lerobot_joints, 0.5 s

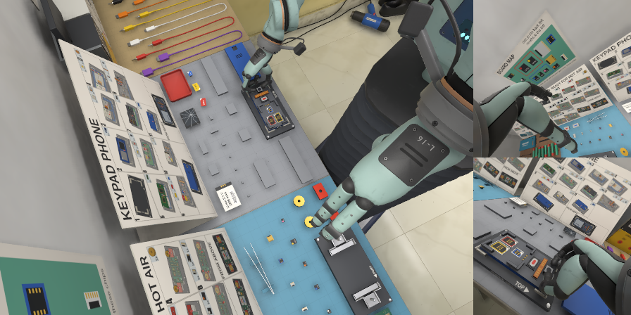R joints -39 57 -5 128 33 -40 72, 243 -358 24, 9 33 -94, 95 -33 -3, 8, tips 15 24 91, 15 54 92, 5 36 61. L joints 126 38 -87 90 120 -95 108, 471 -29 463, 0 0 -100, -100 0 0, 81, tips 13 10 103, 18 -89 104, 3 -90 105. Torso joints 354. Base. Camera 614 -52 799, -23 -25 -94, -71 70 -1
{"right_j1.pos": -38.7, "right_j2.pos": 57.0, "right_j3.pos": -4.8, "right_j4.pos": 127.7, "right_j5.pos": 32.8, "right_j6.pos": -40.4, "right_j7.pos": 72.2, "right_grip.pos": 10, "right_thumb_x.pos": 14.8, "right_thumb_y.pos": 24.4, "right_thumb_z.pos": 90.7, "right_index_x.pos": 14.6, "right_index_y.pos": 53.6, "right_index_z.pos": 91.8, "right_middle_x.pos": 5.4, "right_middle_y.pos": 36.4, "right_middle_z.pos": 61.0, "left_j1.pos": 125.9, "left_j2.pos": 38.1, "left_j3.pos": -87.0, "left_j4.pos": 90.0, "left_j5.pos": 119.6, "left_j6.pos": -94.6, "left_j7.pos": 108.1, "left_grip.pos": 100, "left_thumb_x.pos": 12.7, "left_thumb_y.pos": 10.3, "left_thumb_z.pos": 103.3, "left_index_x.pos": 17.8, "left_index_y.pos": -89.0, "left_index_z.pos": 104.3, "left_middle_x.pos": 3.4, "left_middle_y.pos": -89.5, "left_middle_z.pos": 105.2, "t1.pos": 354.3, "forward.pos": 0.0, "left.pos": 0.0, "turn_left.pos": 0.0}

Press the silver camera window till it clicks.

{"right_j1.pos": -41.0, "right_j2.pos": 59.7, "right_j3.pos": -2.4, "right_j4.pos": 128.2, "right_j5.pos": 34.4, "right_j6.pos": -38.5, "right_j7.pos": 72.0, "right_grip.pos": 10, "right_thumb_x.pos": 14.9, "right_thumb_y.pos": 23.9, "right_thumb_z.pos": 90.8, "right_index_x.pos": 14.3, "right_index_y.pos": 53.9, "right_index_z.pos": 91.7, "right_middle_x.pos": 5.4, "right_middle_y.pos": 36.4, "right_middle_z.pos": 62.3, "left_j1.pos": 125.9, "left_j2.pos": 38.1, "left_j3.pos": -87.0, "left_j4.pos": 90.0, "left_j5.pos": 119.6, "left_j6.pos": -94.6, "left_j7.pos": 108.1, "left_grip.pos": 100, "left_thumb_x.pos": 12.7, "left_thumb_y.pos": 10.3, "left_thumb_z.pos": 103.3, "left_index_x.pos": 17.8, "left_index_y.pos": -89.0, "left_index_z.pos": 104.3, "left_middle_x.pos": 3.4, "left_middle_y.pos": -89.5, "left_middle_z.pos": 105.2, "t1.pos": 354.3, "forward.pos": 0.0, "left.pos": 0.0, "turn_left.pos": 0.0}
